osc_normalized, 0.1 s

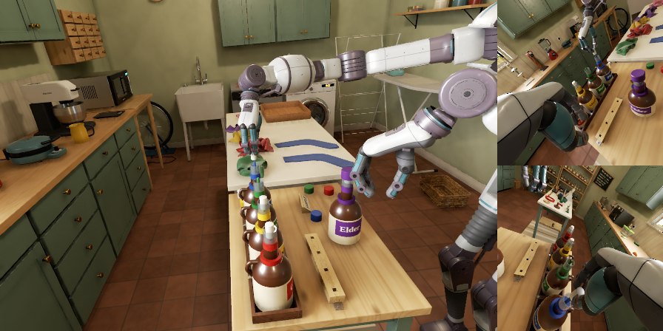R 884 -155 283, 0 0 -100, 34 94 0, 13, tips 22 40 153, 34 72 155, 9 73 154. L 620 250 318, 0 0 -100, -87 50 0, 23, tips 21 -36 153, 34 -79 154, 9 -80 154. Camera 925 804 664, -2 -91 -42, -100 6 -8

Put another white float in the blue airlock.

[0.001, 0.006, -0.031, 0.000, 0.000, 0.000, 1.00, 0.000, 0.000, 0.000, 0.000, 0.000, 0.000, 0.000, 0.000, 0.000, 0.000, 0.000, 0.000, 0.000, 0.000, 0.000, 0.61, 0.000, 0.000, 0.000, 0.000, 0.000, 0.000, 0.000, 0.000, 0.000]
